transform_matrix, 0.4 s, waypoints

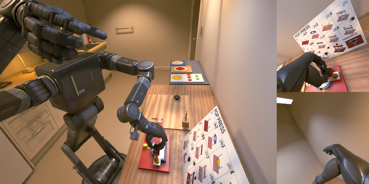R 492 -273 685, 85 35 -39, 45 -88 18, 96, tips 15 -12 123, 21 106 124, 4 106 125, -13 107 122, -28 104 102. L 499 -55 161, 0 0 -100, -84 -54 0, 22, tips 15 -26 124, 24 -63 126, 6 -63 125, -10 -43 56, -22 -42 51. Base. Camera 693 -460 716, -47 73 -50, 87 49 -10
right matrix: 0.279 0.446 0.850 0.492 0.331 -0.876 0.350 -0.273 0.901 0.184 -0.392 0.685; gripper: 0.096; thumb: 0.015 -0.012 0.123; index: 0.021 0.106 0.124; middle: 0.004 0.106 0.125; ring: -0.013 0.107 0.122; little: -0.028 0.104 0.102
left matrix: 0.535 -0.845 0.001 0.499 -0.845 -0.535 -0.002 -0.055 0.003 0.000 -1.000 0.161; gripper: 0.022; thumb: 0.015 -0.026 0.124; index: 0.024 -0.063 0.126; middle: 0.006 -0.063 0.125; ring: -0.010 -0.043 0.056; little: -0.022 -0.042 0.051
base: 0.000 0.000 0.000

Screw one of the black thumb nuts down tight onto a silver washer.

right matrix: 0.279 0.446 0.851 0.491 0.331 -0.876 0.350 -0.273 0.901 0.184 -0.392 0.685
left matrix: 0.129 -0.992 0.000 0.499 -0.992 -0.129 0.000 -0.055 0.000 0.000 -1.000 0.161; gripper: 0.007; thumb: 0.017 -0.040 0.121; index: 0.022 -0.055 0.124; middle: 0.006 -0.057 0.123; ring: -0.010 -0.044 0.055; little: -0.021 -0.042 0.051
